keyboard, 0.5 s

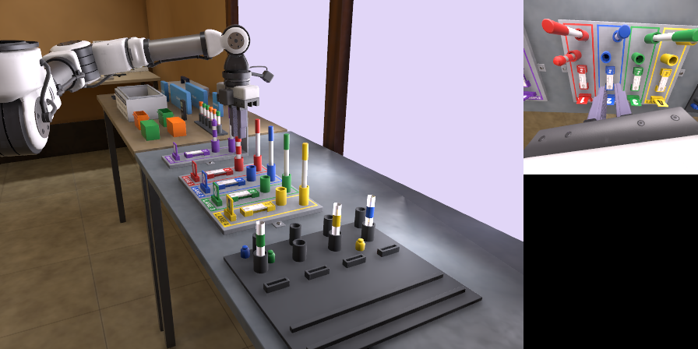R -60 285 1021, 0 100 1, 66 0 -75, 15. Base. Camera 1239, 0 36 93, 100 1 0

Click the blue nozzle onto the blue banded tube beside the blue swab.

> d9 f22 s133
